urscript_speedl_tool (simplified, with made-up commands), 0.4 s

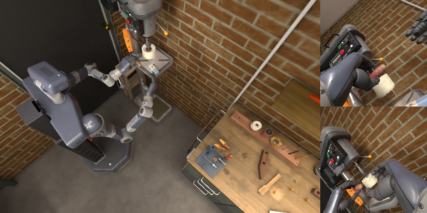R -109 1021 708, -46 0 89, 83 -34 44, 40, tips 15 20 124, 21 75 125, 4 74 125, -13 75 122, -28 77 110. L -178 1029 845, 71 34 62, -33 93 -13, 18, tips 16 -32 124, 22 -65 125, 4 -65 125, -12 -60 120, -27 -61 109. Base. Camera 1295, -1 90 43, 100 1 0

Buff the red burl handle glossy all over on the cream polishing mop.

right: speedl(in_tool([-0.001, -0.005, 0.088, 0.00, 0.00, 0.00]), a=5)
right: rq_move(148)
right: set_thumb([0.000, 0.000, 0.000])
right: set_index([0.000, 0.000, 0.000])
right: set_middle([0.000, 0.000, 0.000])
right: set_ring([0.000, 0.000, 0.000])
right: set_little([0.000, 0.000, 0.000])
left: speedl(in_tool([0.076, -0.004, -0.034, 0.30, 0.02, -0.05]), a=5)
left: rq_move(247)
left: set_thumb([0.000, 0.000, 0.000])
left: set_index([0.000, 0.000, 0.000])
left: set_middle([0.000, 0.000, 0.000])
left: set_ring([0.000, 0.000, 0.000])
left: set_little([0.000, 0.000, 0.000])
set_base([0.000, 0.000, 0.000])
